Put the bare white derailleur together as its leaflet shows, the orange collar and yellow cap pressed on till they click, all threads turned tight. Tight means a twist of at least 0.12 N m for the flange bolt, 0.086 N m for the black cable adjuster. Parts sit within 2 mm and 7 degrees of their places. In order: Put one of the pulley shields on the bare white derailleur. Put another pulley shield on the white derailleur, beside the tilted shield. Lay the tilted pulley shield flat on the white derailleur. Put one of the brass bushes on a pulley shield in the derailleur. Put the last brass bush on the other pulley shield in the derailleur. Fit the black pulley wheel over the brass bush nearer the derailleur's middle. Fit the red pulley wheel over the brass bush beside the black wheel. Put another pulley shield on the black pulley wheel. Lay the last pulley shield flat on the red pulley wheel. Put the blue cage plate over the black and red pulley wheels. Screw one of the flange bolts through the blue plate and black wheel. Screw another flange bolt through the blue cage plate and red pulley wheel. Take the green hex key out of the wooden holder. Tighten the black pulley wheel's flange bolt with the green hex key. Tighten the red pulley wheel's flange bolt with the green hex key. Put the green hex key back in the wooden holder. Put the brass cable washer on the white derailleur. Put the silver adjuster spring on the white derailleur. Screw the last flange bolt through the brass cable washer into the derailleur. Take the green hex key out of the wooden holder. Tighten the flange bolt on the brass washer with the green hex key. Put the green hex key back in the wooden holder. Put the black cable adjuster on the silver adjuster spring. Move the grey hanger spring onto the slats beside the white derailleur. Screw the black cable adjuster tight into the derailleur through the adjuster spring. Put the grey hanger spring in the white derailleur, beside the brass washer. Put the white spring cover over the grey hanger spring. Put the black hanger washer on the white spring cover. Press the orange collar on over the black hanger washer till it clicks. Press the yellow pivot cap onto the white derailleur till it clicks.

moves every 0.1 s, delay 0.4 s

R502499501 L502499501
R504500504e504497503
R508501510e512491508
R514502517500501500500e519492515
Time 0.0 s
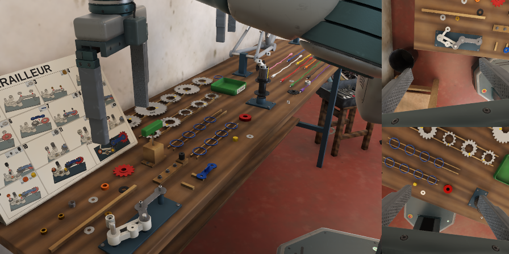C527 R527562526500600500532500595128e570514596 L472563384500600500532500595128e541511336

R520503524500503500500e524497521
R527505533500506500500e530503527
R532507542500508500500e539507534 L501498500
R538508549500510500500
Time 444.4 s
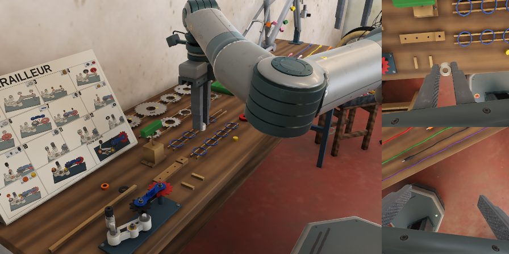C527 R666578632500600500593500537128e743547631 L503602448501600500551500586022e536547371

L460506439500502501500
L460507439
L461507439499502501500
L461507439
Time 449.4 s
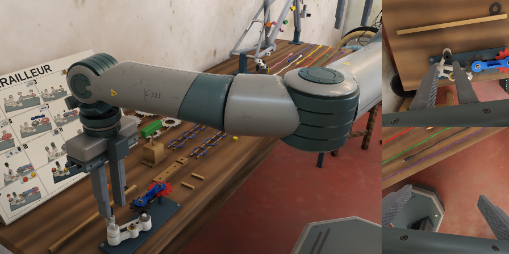C527 R666578632500600500593500537128e743546631 L461613395500600500556500583033e541548366

L498522557
L499524547
L499523530
L500520516
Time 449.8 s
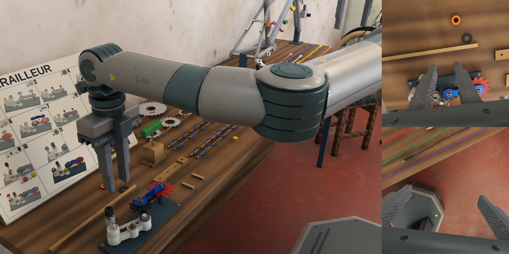C527 R666578632500600500593500537128e743546631 L459616414500600500556500583033e535549373

L500513506
hold
hold
L501499500
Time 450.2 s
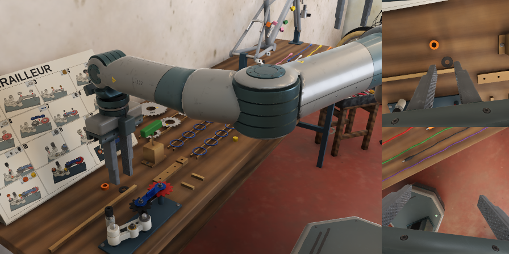C527 R666578632500600500593500537128e743546631 L458625429500600499556500583033e528553381

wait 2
L501505499
L501510498
L501513498
L501512499
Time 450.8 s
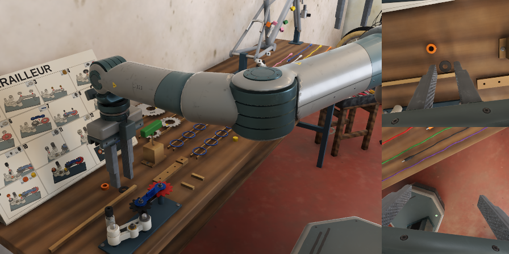C527 R666578632500600500593500537128e743546631 L458626430500600500556500583033e528554382

L501511500
L501510500
hold
hold
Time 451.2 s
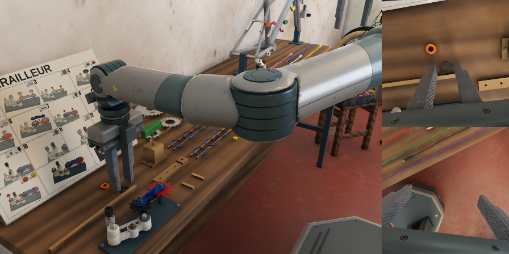C527 R666578632500600500593500537128e743546631 L458629430500600500556500583033e528554382

hold
hold
L501502499500499500490
hold
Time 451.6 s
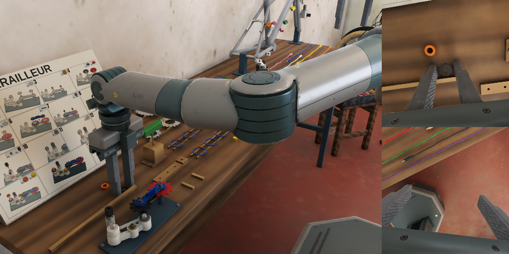C527 R666578632500600500593500537128e743546631 L458632430500600500556500583033e528555382

hold
hold
hold
hold
L500496500
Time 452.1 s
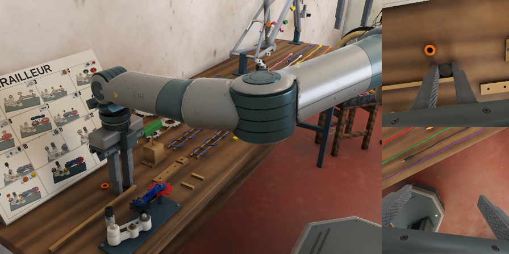C527 R666578632500600500593500537128e743546631 L458632429500600500556500583025e528555382

L501488499
L501480495
L502473489
L502470476
L503469464
L503469452
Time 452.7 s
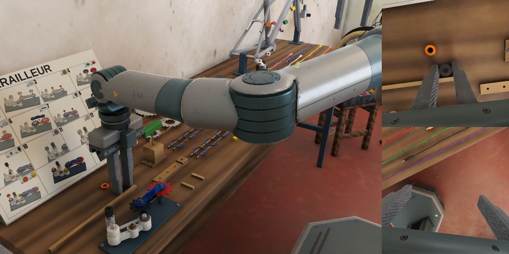C527 R666578632500600500593500537128e743546631 L458630429500600500556500583025e529555381

L503470446
L504474440
L504479437
L504485437
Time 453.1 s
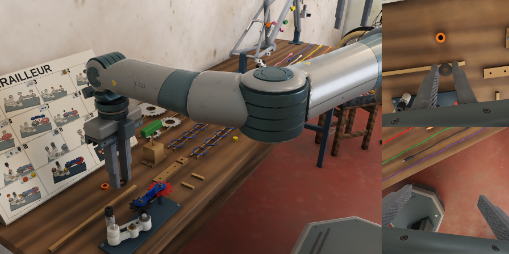C527 R666578632500600500593500537128e743546631 L459620419500600500556500583025e533551376

L504491439
L504499448
L503505458
L502510474
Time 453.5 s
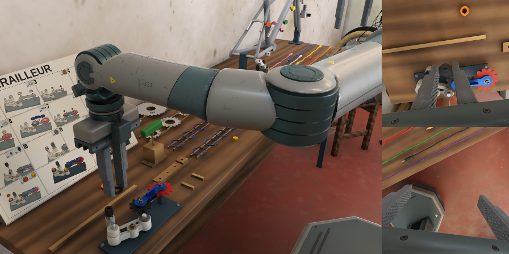C527 R666578632500600500593500537128e743546631 L460613402500600500556500583025e538549370

L501511487
L501508496
hold
hold
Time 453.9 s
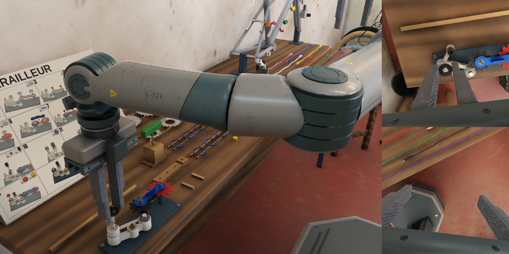C527 R666578632500600500593500537128e743546631 L462613385500600500556500583025e543548364

hold
L501500500
L501501500
L501503500
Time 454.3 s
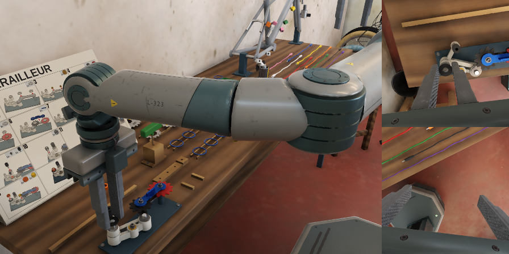C527 R666578632500600500593500537128e743546631 L462616384500600500556500583025e544548363

L501504500
L501505500
L501505500
L501506500
L501506499
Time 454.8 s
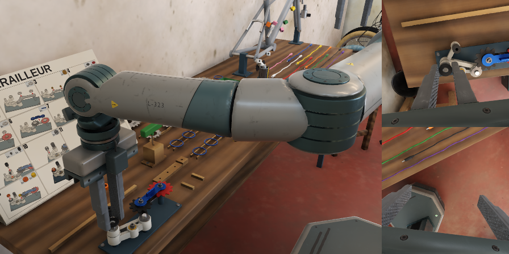C527 R666578632500600500593500537128e743546631 L462617384500600500556500583025e544548363

hold
hold
hold
L501499500
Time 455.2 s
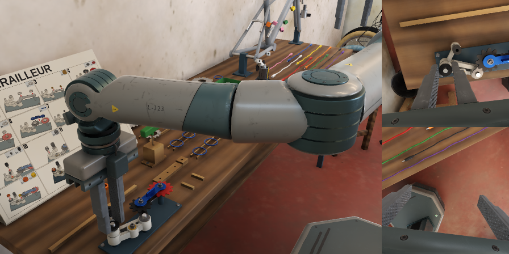C527 R666578632500600500593500537128e743546631 L462619384500600500556500583025e544548363

hold
hold
L501499500500500500506
hold
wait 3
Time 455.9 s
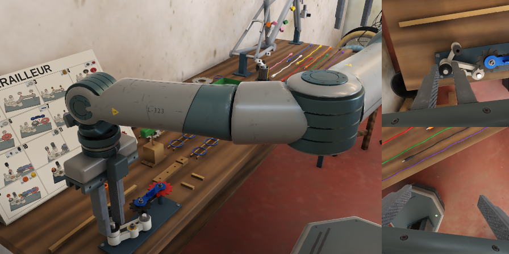C527 R666578632500600500593500537128e743546631 L462620384500600500556500583032e544549363

hold
L501495500
L501489500
L500483503
L498481510
L495483521
L491487535e483500516
L488493547500501500494e477500523
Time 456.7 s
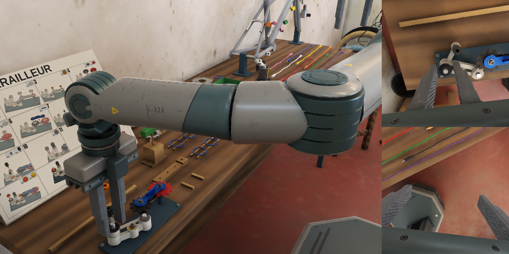C527 R666578632500600500593500537128e743546631 L462618384500600500556500583031e544548363

L485498556
L484503560
L484507562
L484511561
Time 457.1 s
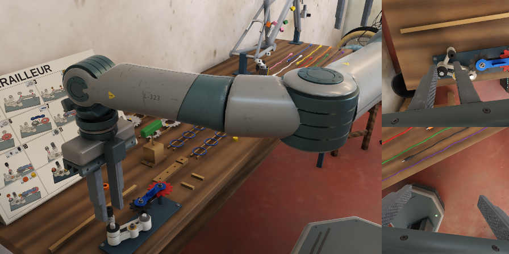C527 R666578632500600500593500537128e743546631 L460614389500600500556500583031e542548366

L484514560
L486516554
L488518546
L492518533
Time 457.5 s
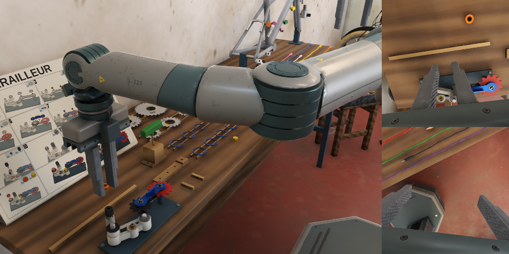C527 R666578632500600500593500537128e743546631 L453615410500600500556500583025e530550379

L496518518
L499514507
hold
hold
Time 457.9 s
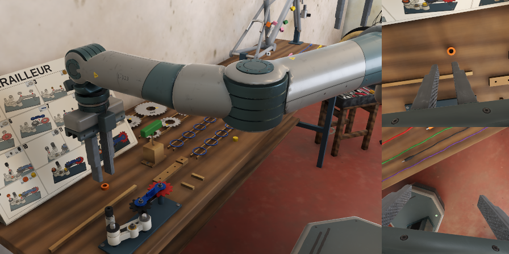C527 R666578632500600500593500537128e743546631 L448620428500600500556500583025e523553390

hold
hold
L500506500
L500512499
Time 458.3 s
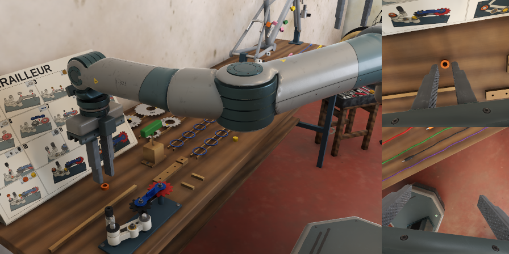C527 R666578632500600500593500537128e743546631 L447625431500600500556500583025e523555391

L500516499
L500514499
L500510500
L501506500
L501503500
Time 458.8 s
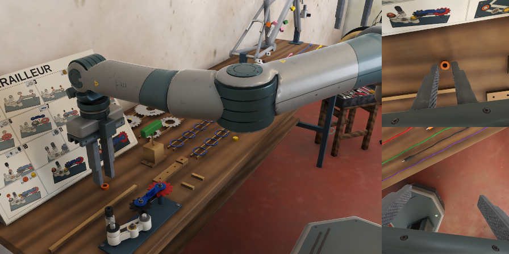C527 R666578632500600500593500537128e743546631 L447627431500600500556500583025e523555391

hold
hold
L501499500500500500475
hold
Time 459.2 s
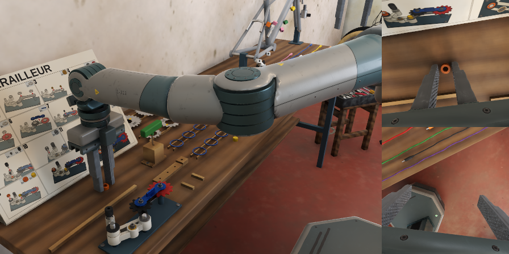C527 R666578632500600500593500537128e743546631 L447631431500600500556500583025e522557392

hold
hold
hold
hold
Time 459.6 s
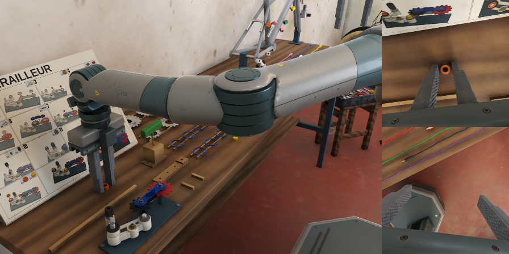C527 R666578632500600500593500537128e743546631 L447631431500600500556500583018e523557392

L500492499e499494501
L501485498
L502478493
L505475486
L509473473
L513473460
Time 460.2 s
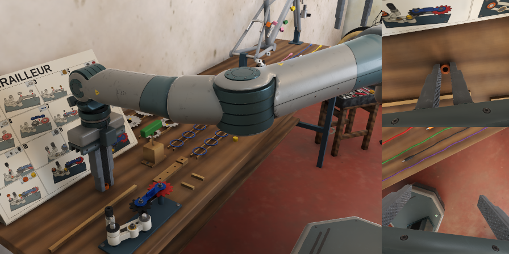C527 R666578632500600500593500537128e743547631 L447630431500600500556500583018e522556392

L516473449
L518475442
L519476439
L520479438
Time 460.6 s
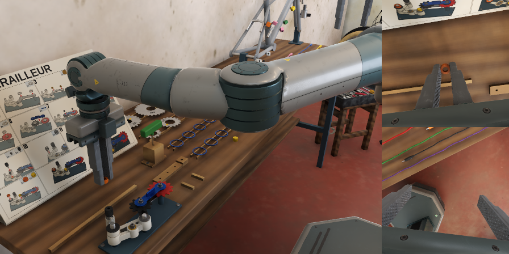C527 R666578632500600500593500537128e743547631 L449621424500600500556500583018e526553386

L520484438
L519489439
L516497447
L513504457
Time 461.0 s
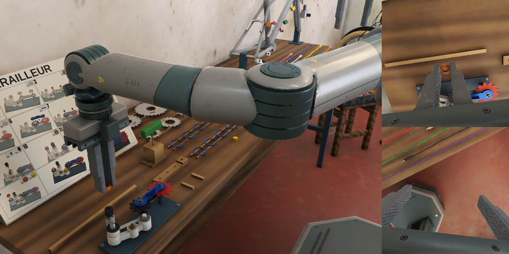C527 R666578632500600500593500537128e743547631 L454615407500600500556500583018e532550376

L509510474
L505511487
L502508496
hold
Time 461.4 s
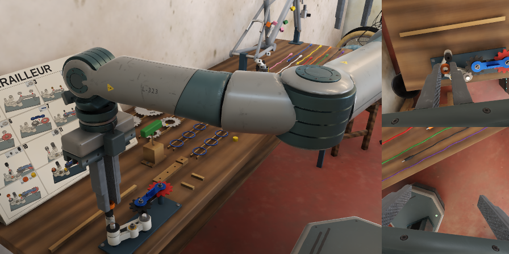C527 R666578632500600500593500537128e743547631 L461612388500600500556500583018e542548366

hold
hold
L501500499
hold
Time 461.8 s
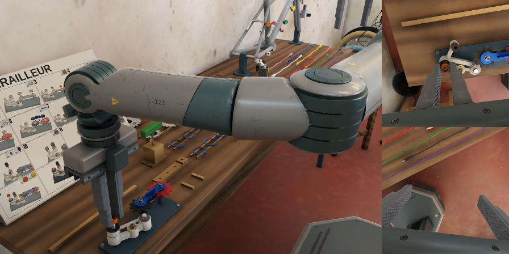C527 R666578632500600500593500537128e743546631 L462615383500600500556500583018e544548363

L501502499
L501503500
L501505500
L501506500
hold
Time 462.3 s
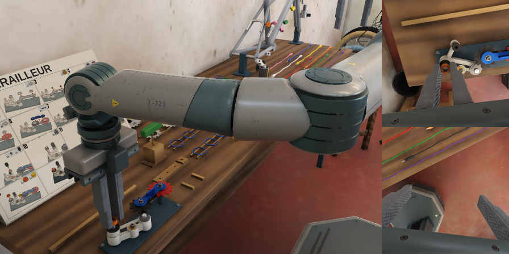C527 R666578632500600500593500537128e743546631 L462616383500600500556500583018e545548363

hold
hold
hold
L501502500
